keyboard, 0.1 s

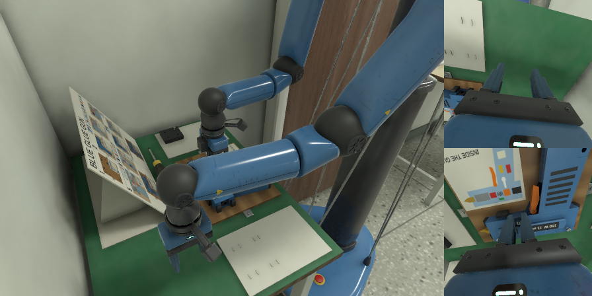R -29 591 657, 0 100 0, 46 0 -89, 16. L -76 570 335, 0 100 0, -88 0 -47, 56. Base. Camera 1432, -1 62 78, 100 1 0

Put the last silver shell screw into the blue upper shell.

R> a2 r13 w3 z7
